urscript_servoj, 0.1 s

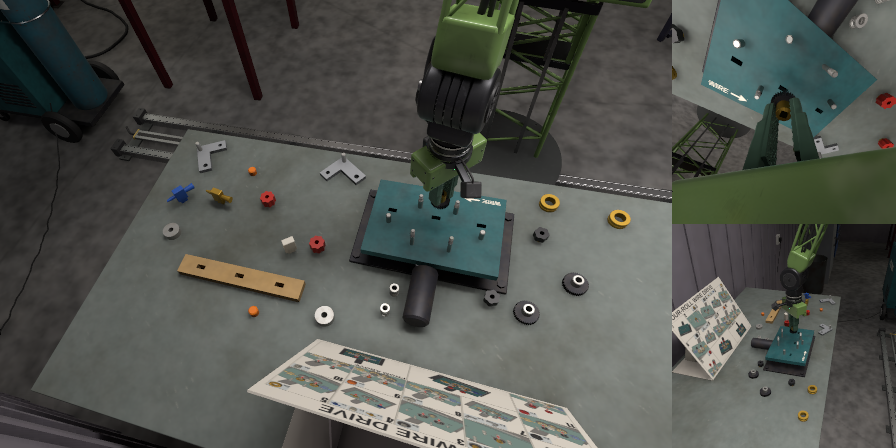R joints 3 47 114 0 20 -58, 791 -43 977, 0 0 -100, 82 -57 0, 17. Torso joints 816. Base. Camera 1269 38 1648, -46 -29 -84, -41 91 -10
servoj([0.0579, 0.8127, 1.9833, -0.0085, 0.3495, -1.0159])
rq_move(214)
set_torso([0.816])
set_base([0.000, 0.000, 0.0000])

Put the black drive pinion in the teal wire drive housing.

servoj([0.0581, 0.8122, 1.9834, -0.0097, 0.3496, -1.0148])
rq_move(239)
set_base([-0.007, 0.052, -0.0687])
